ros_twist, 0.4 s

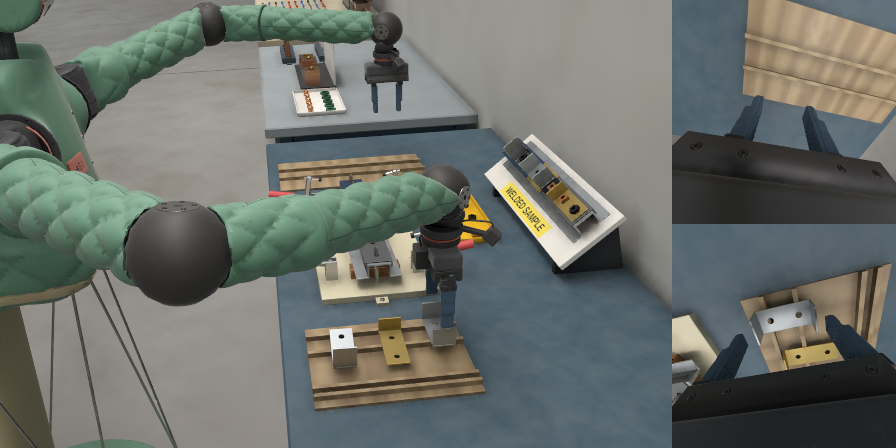R 793 -356 75, -1 0 -100, -1 -100 0, 101. L 857 497 172, 1 0 -100, -100 0 -1, 52. Base. Camera 518 -1413 748, 9 90 -43, 99 -12 -4

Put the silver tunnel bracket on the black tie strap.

right_twist: {linear: {x: 0.001, y: -0.002, z: -0.056}, angular: {x: 0.00, y: -0.02, z: 0.00}}
right_gripper: {position: 0.101}
left_twist: {linear: {x: 0.000, y: -0.001, z: 0.000}, angular: {x: 0.00, y: 0.00, z: 0.00}}
left_gripper: {position: 0.052}
cmd_vel: {linear: {x: 0.000, y: 0.000}, angular: {z: 0.000}}
